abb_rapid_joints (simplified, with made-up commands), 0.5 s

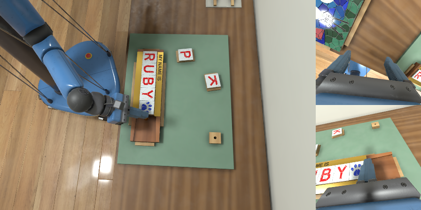R joints 71 -7 108 43 -67 123, 351 -573 924, 76 -29 -58, -34 -94 2, 0. L joints -31 26 91 0 -110 -148, 525 -48 974, 10 -7 -99, 1 -100 7, 94. Torso joints 727. Base. Camera 370 -814 1733, 5 31 -95, 96 -29 -5
T_ROB_R: MoveAbsJ [70.8,-6.5,107.8,42.7,-66.8,123.5], v10, fine, tool0;
T_ROB_R: g_MoveTo 0.0;
T_ROB_L: MoveAbsJ [-30.7,26.4,90.8,0.4,-110.4,-148.1], v10, fine, tool0;
T_ROB_L: g_MoveTo 94.0;
Set_torso [726.9];
Set_base [0.0,0.0,0.0];

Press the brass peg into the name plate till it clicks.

T_ROB_R: MoveAbsJ [71.5,-7.4,111.5,42.2,-69.3,124.9], v30, fine, tool0;
T_ROB_R: g_MoveTo 40.0;
T_ROB_L: MoveAbsJ [-30.6,26.4,91.1,0.4,-110.7,-148.2], v10, fine, tool0;
Set_torso [725.9];
Set_base [0.0,-0.1,0.0];
